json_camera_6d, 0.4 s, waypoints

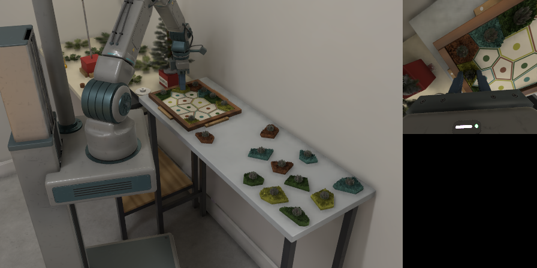R -78 -200 1760, 1 83 55, 18 54 -82, 31. Camera 1621, -1 -83 -55
{"arm": {"position": [-0.078, -0.200, 1.760], "rotation": [0.983, -0.109, 0.147, 0.183, 0.542, -0.820], "gripper": 0.031}}

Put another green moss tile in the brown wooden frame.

{"arm": {"position": [-0.070, -0.217, 1.733], "rotation": [0.984, -0.108, 0.144, 0.180, 0.542, -0.821], "gripper": 0.036}}
